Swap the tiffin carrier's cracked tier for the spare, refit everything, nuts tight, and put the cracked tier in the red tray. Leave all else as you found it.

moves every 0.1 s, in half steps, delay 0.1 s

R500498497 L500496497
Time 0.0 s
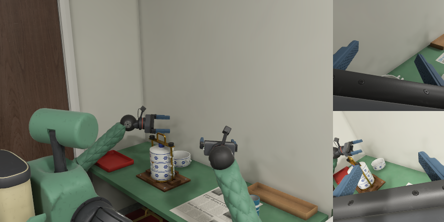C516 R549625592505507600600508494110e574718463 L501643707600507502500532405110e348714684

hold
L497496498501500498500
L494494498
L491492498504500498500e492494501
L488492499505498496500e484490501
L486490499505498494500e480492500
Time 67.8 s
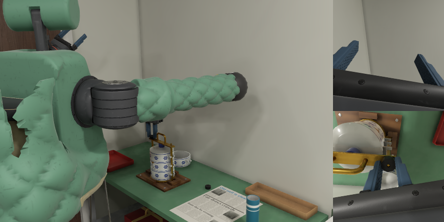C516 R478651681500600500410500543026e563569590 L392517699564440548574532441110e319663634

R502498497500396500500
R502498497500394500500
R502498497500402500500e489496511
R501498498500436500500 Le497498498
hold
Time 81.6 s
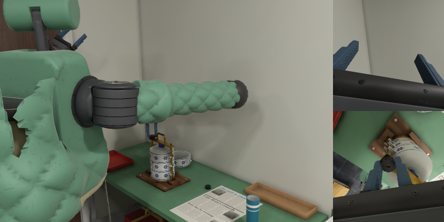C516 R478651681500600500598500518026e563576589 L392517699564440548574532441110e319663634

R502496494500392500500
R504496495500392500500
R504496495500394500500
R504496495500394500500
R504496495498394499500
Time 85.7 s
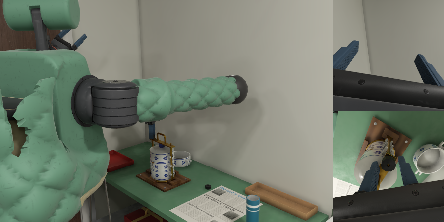C516 R478651681500600499524501597038e563572589 L392518699564440548574532441110e319663634

R500498497501606498500e494512505
R501498496502606501500
R501498496500606500500
R501498496500604500500
R498496499500608500500e494512505
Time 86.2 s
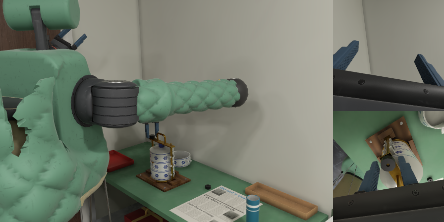C516 R478651681500600500595500531038e563575589 L392517699564440548574532441110e319663633

R501496498500606500500
R500496497500606500500
R501498496500604500500
R501498496500606500500
R501496498500606500500
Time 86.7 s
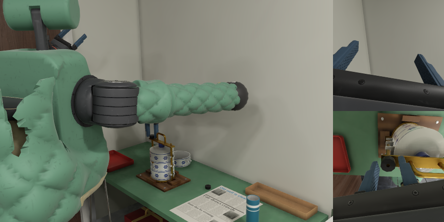C516 R478651681500600500578500437038e563578588 L392518699564440548574532441110e319663633

R501498498500608500500
R500498497500606500500e490518507
R501498496500606500500
R501496496500608500500
R501498496500584500500
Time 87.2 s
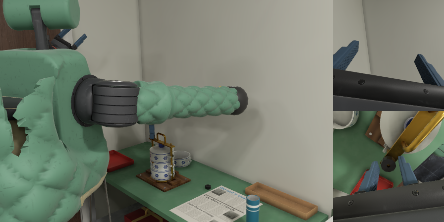C516 R478651681500600500487500401038e563582587 L392517699564440548574532441110e319663633

R500496497500538500500
hold
hold
R501498498500500500462
hold
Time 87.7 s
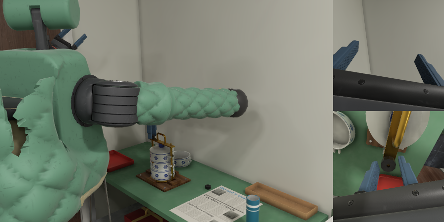C516 R478651681500600500461500408038e563585587 L392518699564440548574532441110e319663633

hold
hold
R501496496500492500500
R501496496500454500500e497488508
R501496496500412500500
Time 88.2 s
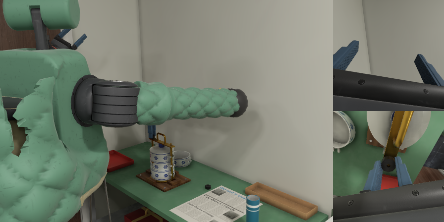C516 R478651681500600500466500406026e563585587 L392518699564440548574532441110e319663633

R501496496500392500500
R501496496500390500500
R501496496500392500500
R501496496500390500500
R501496496500392500500e491488511
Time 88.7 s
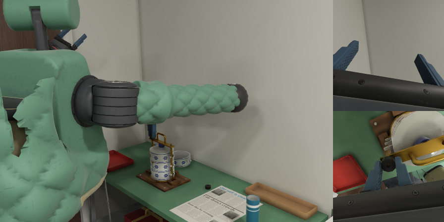C516 R478651681500600500562500421026e563580588 L392517699564440548574532441110e319663634

R501496496500394500500
R501496496500390500500
R501496496500390500500
R501496496500388500500
R501496496500390500500e491492511
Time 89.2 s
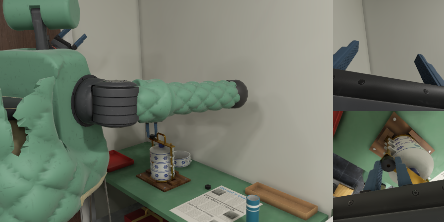C516 R478651681500600500599500512026e563576589 L392518699564440548574532441110e319663633

R501496496500390500500
R502496497500392500500
R502496497500392500500
R502496497500390500500e493488510
R502496497500392500500
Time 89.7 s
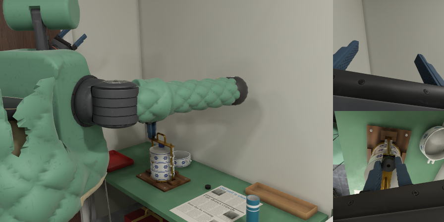C516 R478651681500600500541500591026e563573589 L392517699564440548574532441110e319663634

R502496497500390500500
R502496497500390500500
R502496497500398500500
R502494497500438500500
R501492496500476500500
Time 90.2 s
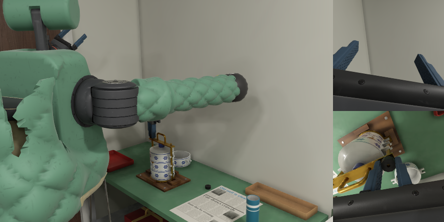C516 R478650681500600500448500585026e563570590 L392517699564440548574532441110e319663634

hold
hold
hold
R501480496
R498466496500502500500
R485470493500510500500
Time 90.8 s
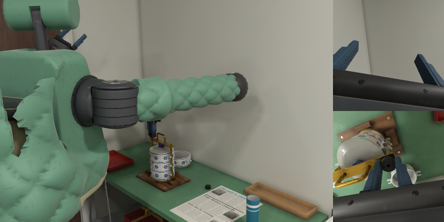C516 R478649681500600500444500583026e563569590 L392518699564440548574532441110e319663634

R467488490500518500500
R450510489500528500500
R439528488500536500500
R438540485500538500500e464526533
R445546486500538500500e464532530
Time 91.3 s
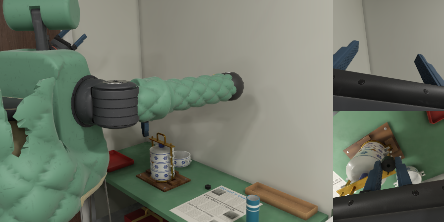C516 R468648679500600500463500593026e559570594 L392517699564440548574532441110e319663634

R453552489502538501500
R459558488502538501500
R464566488502538501500
R467566490500538500500
R467570490500538500500
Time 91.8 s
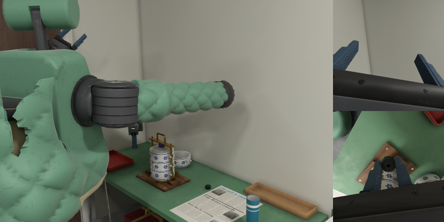C516 R455664676500600500498500600026e552580599 L392517699564440548574532441110e319663634

R466568492501538498500
R468568493503538500500
R467568490502538501500
R473570489502534501500
R478572493500526500500
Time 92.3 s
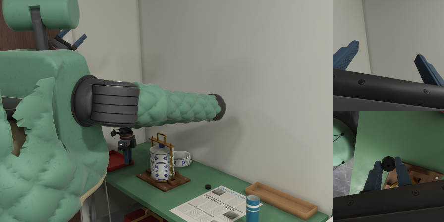C516 R446684675500600500534500594026e544594602 L392518699564440548574532441110e319663634

R486566495500516500500
R497552498
R501536498
R500520497
R500506497
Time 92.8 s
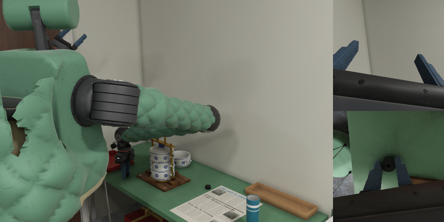C516 R443701674500600500546500589026e539605602 L392518699564440548574532441110e320663634

hold
hold
hold
R500500497500500500540
R500500497500500500540
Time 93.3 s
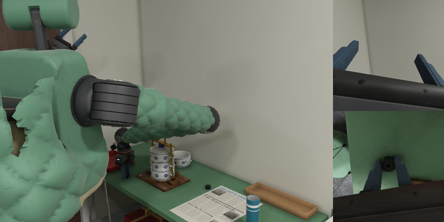C516 R443701674500600500546500589026e538605602 L392518699564440548574532441110e319663634

R500498497500500500540
R501496498502500501533
hold
R501496496
hold
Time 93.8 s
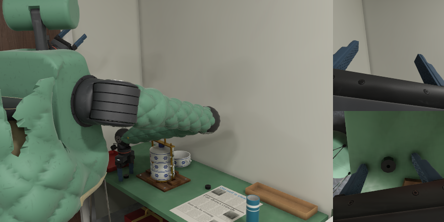C516 R443702674500600501546500589086e538606602 L392517699564440548574532441110e319663634

hold
R501484498
R501464498
R502444497502506501500e508472506
R506430495503516502500
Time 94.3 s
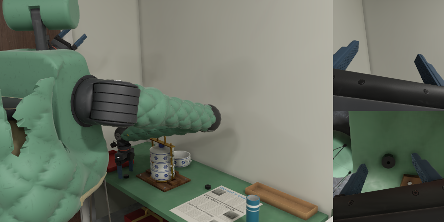C516 R443697674499600501547499588086e539604602 L392518699564440548574532441110e319663634

R511430496506524505500
R514442495508532506500
R513452493510534507500
R514454495511534506500
R514454495511536506500
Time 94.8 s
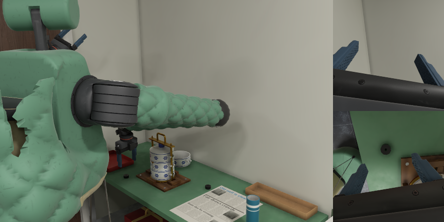C516 R446681673496600509568497573086e547598598 L393517699564440547574532441110e320663634

R514454495510536507500
R515456494508534506500
R516454495511534506500
R515456494511534506500
R518456493509536505500
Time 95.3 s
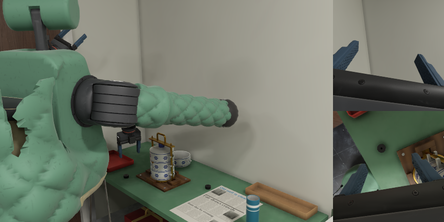C516 R450669673495598520589495546086e555596592 L392518699564440548574532441110e319663634

R520458493509534505500
R523458493512534504500
R525460491512534501500
R526462489512534501500e511494489
R527462491512536501500
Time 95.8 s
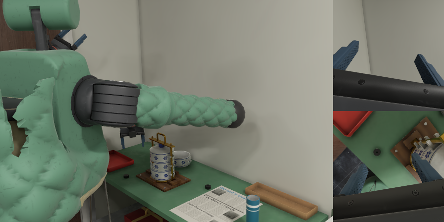C516 R455658671500595531599496514086e560596586 L392517699564440548574532441110e319663634

R530464490510536500500
R531464489510534500500
R534464488511536499500
R535466487512536497500
R537468485512534497500
